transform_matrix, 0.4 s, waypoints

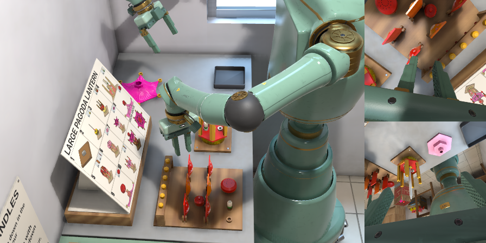R 482 -170 296, -45 28 -85, -55 -84 2, 110. L 457 213 155, -5 14 -99, 94 35 0, 25. Base. Camera 474 1182 1220, -2 -72 -70, -100 7 -5
right matrix: 0.708 -0.546 -0.449 0.482 -0.471 -0.838 0.277 -0.170 -0.527 0.016 -0.850 0.296; gripper: 0.110
left matrix: -0.342 0.938 -0.052 0.457 0.928 0.346 0.137 0.213 0.147 -0.002 -0.989 0.155; gripper: 0.025
base: 0.000 0.000 0.000

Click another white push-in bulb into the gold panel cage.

right matrix: 0.708 -0.545 -0.449 0.482 -0.471 -0.838 0.276 -0.171 -0.527 0.016 -0.850 0.296
left matrix: -0.282 0.959 -0.040 0.404 0.948 0.285 0.142 0.287 0.147 0.002 -0.989 0.128; gripper: 0.028
